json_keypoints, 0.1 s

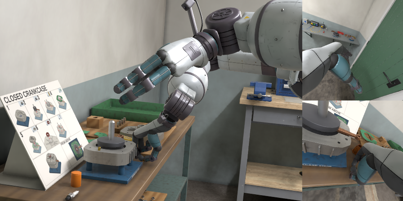R 640 -64 868, 0 1 -100, 92 -40 0, 0, tips 24 47 133, 28 68 135, 9 56 78. L 531 590 1237, 79 5 -61, 9 -100 3, 119, tips 21 14 152, 30 -130 154, 6 -130 154. Base. Camera 272 1553 1380, 21 -96 -17, -97 -23 7
{"right": {"points": [639.9, -64.6, 988.3, 630.5, -60.0, 868.3, 648.8, -68.0, 868.2], "thumb": [24.1, 46.5, 132.8], "index": [27.7, 68.2, 135.4], "middle": [8.6, 56.0, 78.4]}, "left": {"points": [435.9, 584.1, 1310.1, 536.9, 520.8, 1239.1, 524.7, 659.2, 1234.6], "thumb": [21.4, 13.5, 151.9], "index": [29.9, -129.6, 153.6], "middle": [5.8, -130.1, 154.5]}, "base": [0.0, 0.0, 0.000]}

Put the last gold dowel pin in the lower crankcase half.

{"right": {"points": [638.6, -66.1, 1000.3, 630.8, -59.8, 880.3, 649.1, -67.8, 880.3], "thumb": [24.3, 49.0, 131.8], "index": [27.7, 64.4, 133.9], "middle": [8.6, 56.0, 78.3]}, "left": {"thumb": [21.3, 13.5, 151.9], "index": [29.9, -129.5, 153.6], "middle": [5.8, -130.0, 154.5]}, "base": [0.1, 0.0, 0.000]}
